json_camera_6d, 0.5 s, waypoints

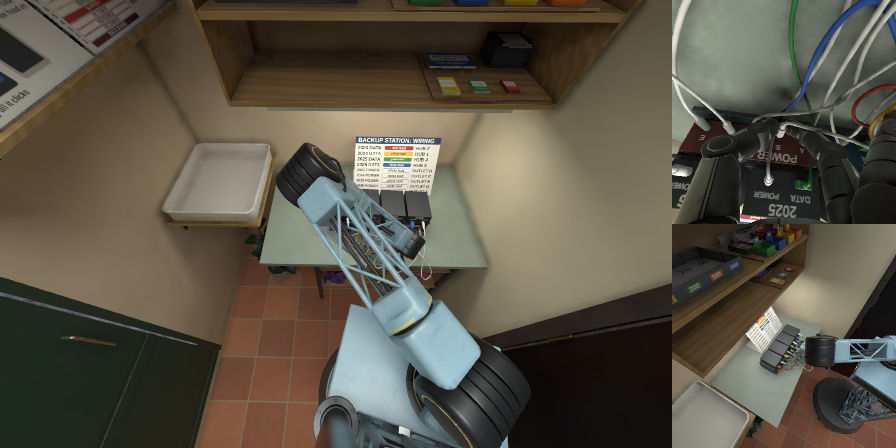R 268 65 1099, 5 -2 100, -100 5 5, 4, tips 0 -18 175, 30 125 157, 0 9 179, -30 127 155. Base. Camera 1000, 0 -55 -83
{"arm": {"position": [0.268, 0.065, 1.099], "rotation": [0.052, 0.998, 0.020, -0.998, 0.051, 0.047], "gripper": 0.004, "thumb": [0.000, -0.018, 0.175], "index": [0.030, 0.125, 0.157], "middle": [0.000, 0.009, 0.179], "ring": [-0.030, 0.127, 0.155]}, "base": [0.000, 0.000, 0.000]}

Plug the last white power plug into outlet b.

{"arm": {"position": [0.270, 0.053, 1.113], "rotation": [0.079, 0.997, 0.013, -0.996, 0.078, 0.032], "gripper": 0.000, "thumb": [0.000, 0.011, 0.160], "index": [0.030, 0.126, 0.156], "middle": [0.000, -0.038, 0.146], "ring": [-0.030, 0.126, 0.156]}, "base": [0.000, 0.000, 0.000]}
